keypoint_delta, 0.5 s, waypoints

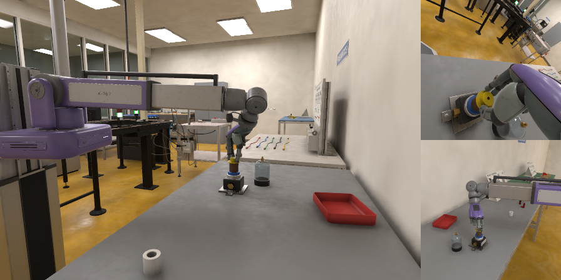R 85 189 868, 0 100 0, -39 0 92, 30, tips 16 24 122, 24 69 124, 6 69 123, -8 28 65, -17 31 57. Base. Camera 312, 0 14 99, 100 1 0

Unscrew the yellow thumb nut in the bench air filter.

R500499500446500500552500499t500498500i500505499m500505500r500503512l501500511
